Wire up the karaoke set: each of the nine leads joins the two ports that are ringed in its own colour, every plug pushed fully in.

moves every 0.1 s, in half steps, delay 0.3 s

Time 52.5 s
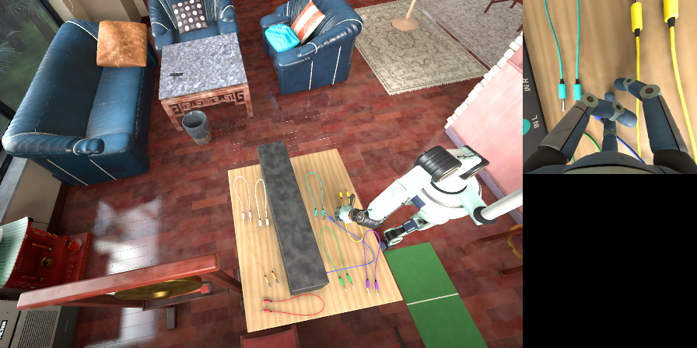C559 R575807371470582549569554452023t500528602i514508647m487507647e639687364

R510454447487484525500
R510474443486482519500
R507498451489486511500
R504512466
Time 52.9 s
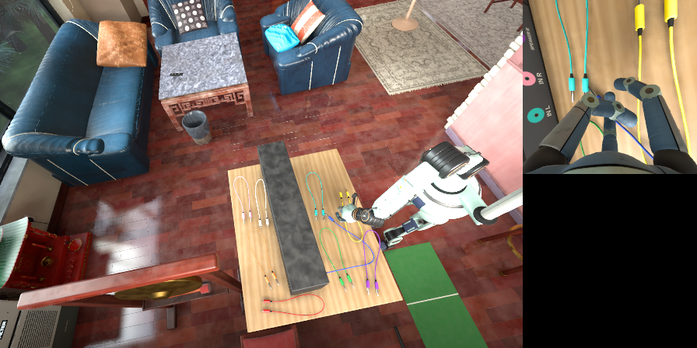C559 R576799366459581543566558453023t500528602i514508647m487507647e646678365

R502518484498496500500
R501514494
hold
R500502500
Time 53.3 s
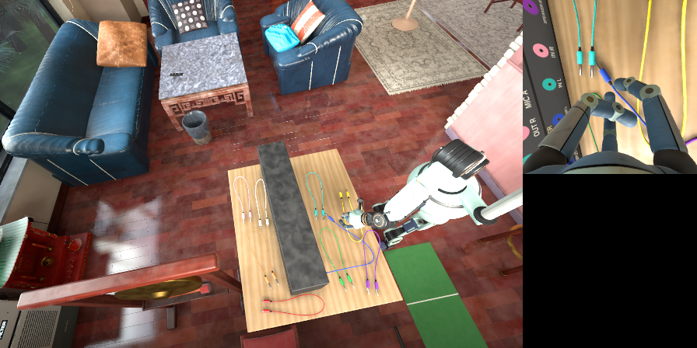C559 R577798356450580534566560455023t500528602i514508647m487507647e648678362

hold
hold
hold
R486500500502516500500
R472502501502530500500
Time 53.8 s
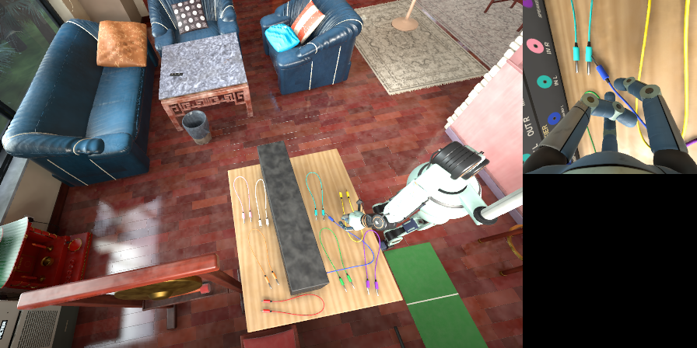C559 R577800356450580533567560455023t500528602i514508647m487507647e647678362

R466510500502534500500
R467516505500532502500
R479520506500520502500
R491524505
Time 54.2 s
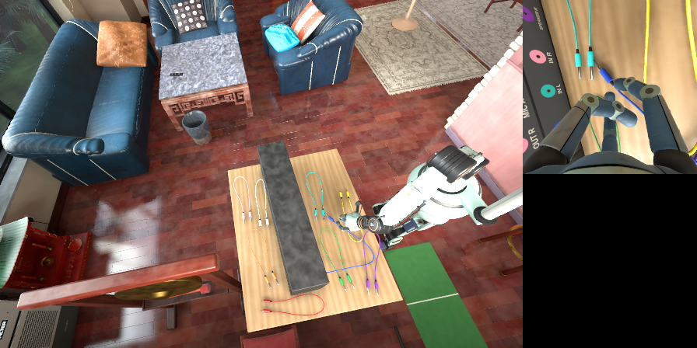C559 R572801356457580542558560445023t500528602i514508647m487507647e644684360

R498522502
R498518500500500500500
R500514500
hold
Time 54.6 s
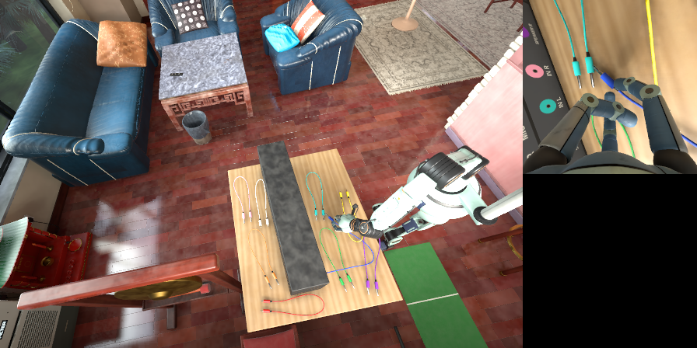C559 R569805357461580546552561440023t500528602i514508647m487507647e640689358

R500502500
hold
hold
hold
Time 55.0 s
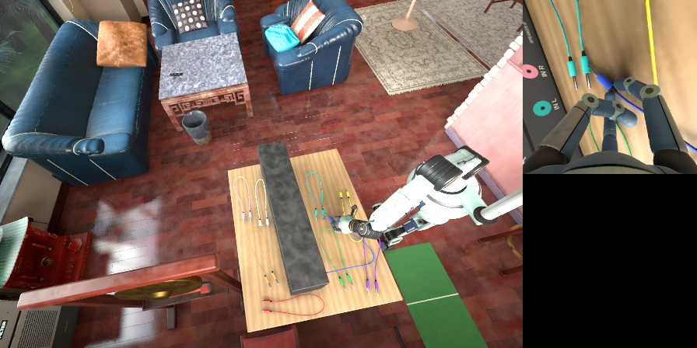C559 R569807357461580546552560440023t500528602i514508647m487507647e639691358

Ri490494496m510494496
hold
Ri490495496m509495496
Ri492496497m507496497
Ri489497495m511496494
Rt500500498i488497495m513497493
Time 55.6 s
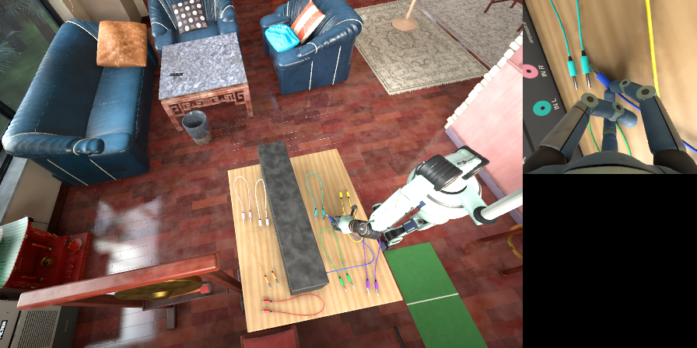C559 R569807357461580546552561440013t500528602i508503645m493503645e639691358

Rt500499497i486499493m515498492
Ri484499492m517500491
Ri483501491m518502491
hold
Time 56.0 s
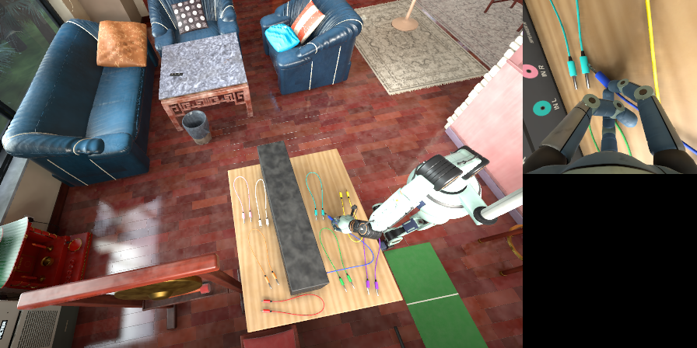C559 R569807357461580546552560440012t500528601i507502645m493501645e639691358

hold
hold
R500488500
R500476500
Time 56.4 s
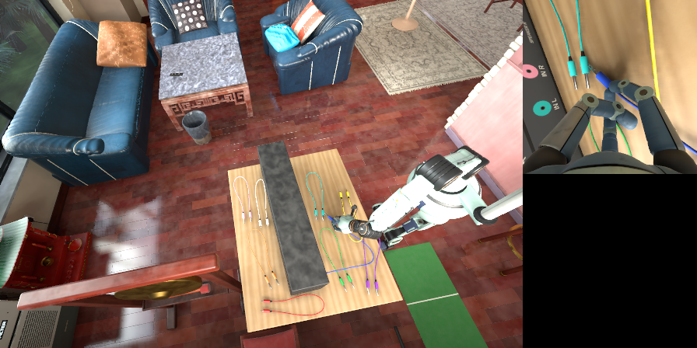C559 R569807357461580546552561440013t500527599i507504646m494504646e639691358

R502468500
R502466500
R498472498
R498484500
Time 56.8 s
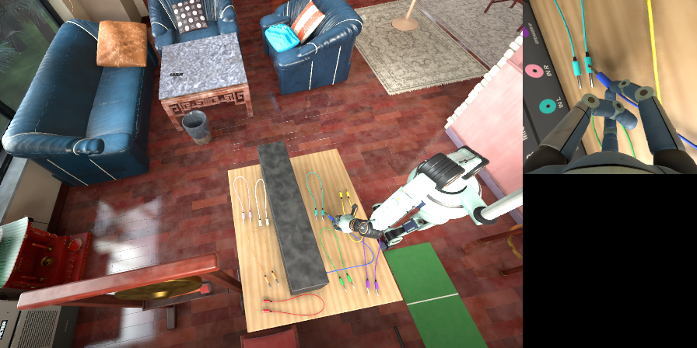C559 R569803357461580546552561440013t500527599i507504646m494505646e641688359

R500492500
hold
hold
hold
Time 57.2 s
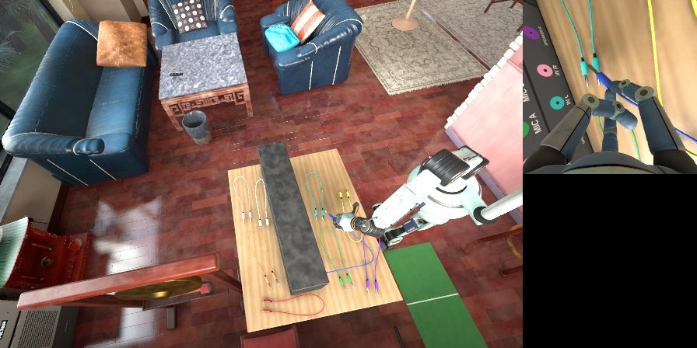C559 R569799357461580546552560440013t500527599i507504646m494505646e642685360

R495484489500492502500
R491468475500480502500
R488470460504460498500
R481482450510440497500
R478492445513432495500
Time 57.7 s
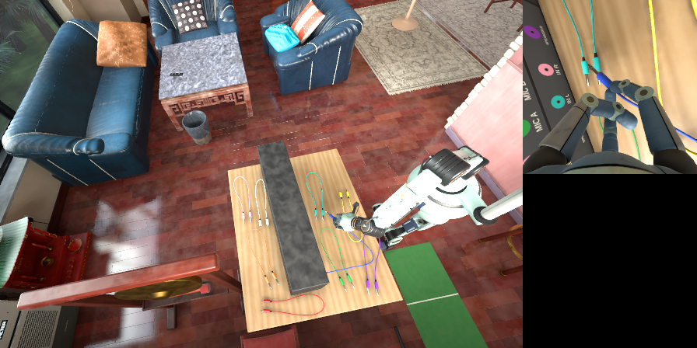C559 R568796356458579544554561442013t500527599i507504646m494505646e644683360

R474496443515430494500
R472502445517430496500
R469508448516432498500
R469512456514444500500
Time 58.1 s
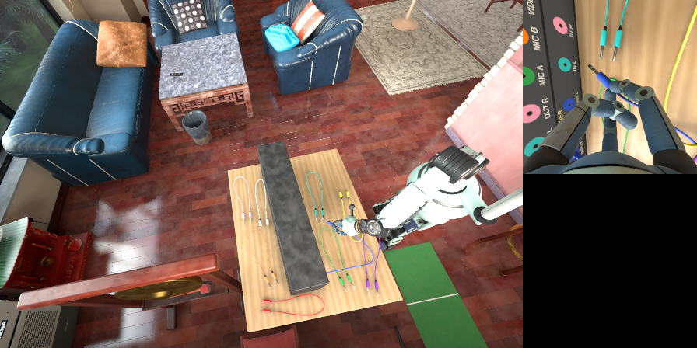C559 R564793344444578529575562476013t500527599i507504646m494505646e646681360

R467514466512456501500
R472514479506474501500
R477512487502490502500
R485508492
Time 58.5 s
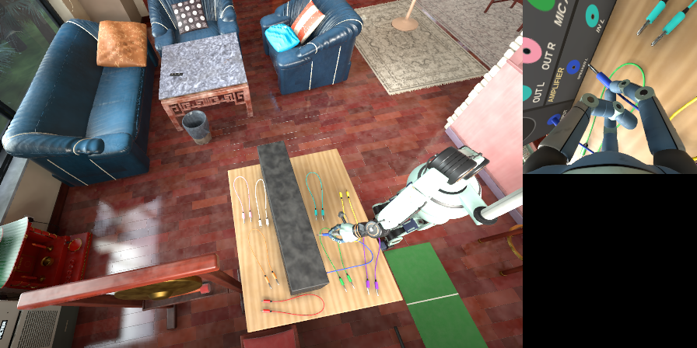C559 R557794333437577511577561520013t500527599i507504646m494505646e644684359

R492504497
hold
hold
hold
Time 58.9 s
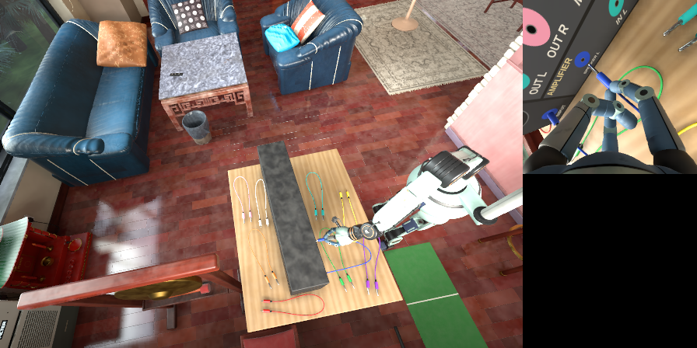C559 R552797330435576507574561527013t500527599i507504646m494505646e642686358

R488500497500498498500
R479500494
R480500496500498498500
R486500497
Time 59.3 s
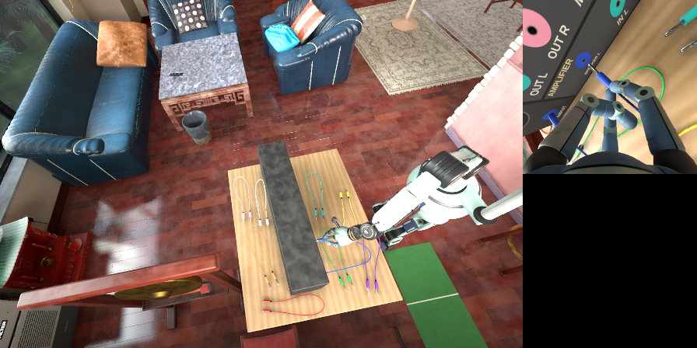C559 R551797330435576507574561528013t500527599i507504646m494505646e641687358

R486500497
R484500498
R488500499
R494500499
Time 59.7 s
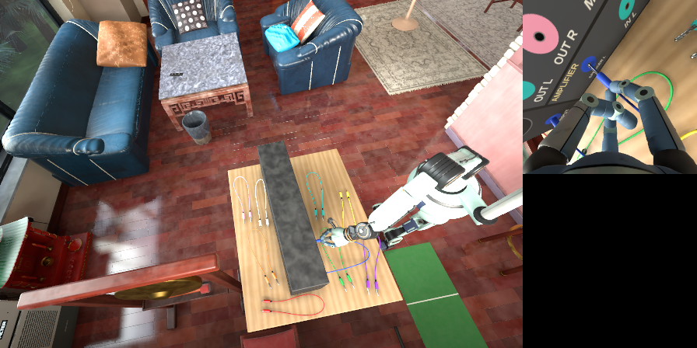C559 R548797329436577506575560528013t500527599i507504646m494505646e640689358

Rt500500499
R498500500i485498492m515498492
Rt500500501
hold
Rt500501504
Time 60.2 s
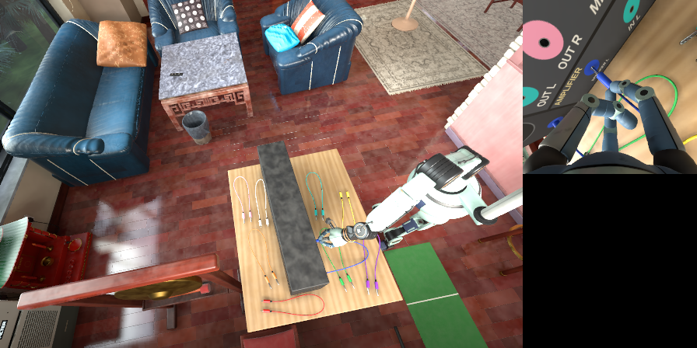C559 R546797329436577506575560528013t500527598i507505646m494505646e639690358

R492500497
R484500496
R476498495
R471496493500498500500i486494491m514495491
R469498493t500500499m514493491
R469496493
